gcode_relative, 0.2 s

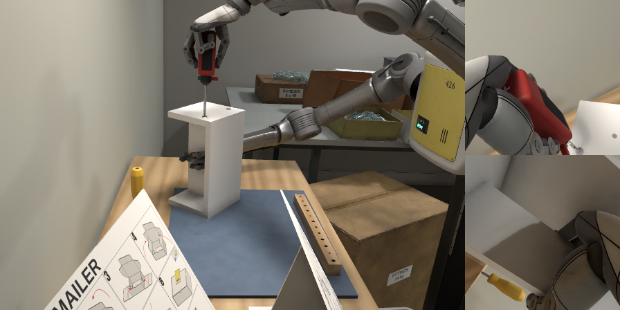R 770 -118 139, 76 64 -3, -64 76 -1, 20, tips 15 24 131, 23 66 131, 6 54 130, -10 63 130. L 736 -60 431, 2 -8 -100, -100 -1 -2, 35, tips 14 -25 133, 26 -76 135, 8 -76 135, -11 -46 60. Base. Camera 805 1023 590, -13 -93 -35, -99 12 6

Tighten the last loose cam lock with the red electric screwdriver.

T1 G91 G1 X0.0 Y0.0 Z0.0 A0.0 B0.0 C0.0 S4.7
T1 M100 (ring) 0.0 1.1 0.8
T2 G91 G1 X0.1 Y-0.1 Z-2.6 A0.0 B0.0 C0.0 S20.7
